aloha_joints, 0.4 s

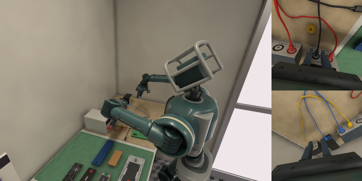R joints 87 60 -83 101 73 -82 54, 532 -318 163, 33 -7 -94, 21 98 0, 27. L joints 99 7 -119 80 -97 63 -88, 550 18 62, 33 7 -94, -25 97 -1, 27. Torso joints 422. Base. Camera -66 693 775, 48 -76 -43, -84 -54 3
[1.727, 0.116, -2.082, 1.393, -1.695, 1.092, -1.536, 0.24, 1.514, 1.039, -1.451, 1.763, 1.276, -1.437, 0.947, 0.24, 0.422, 0.000, 0.000, 0.000]

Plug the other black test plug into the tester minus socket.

[1.861, 0.321, -1.991, 1.653, -1.559, 1.156, -1.614, 0.24, 1.487, 0.999, -1.476, 1.890, 1.324, -1.318, 0.651, 0.24, 0.423, 0.000, 0.000, 0.000]
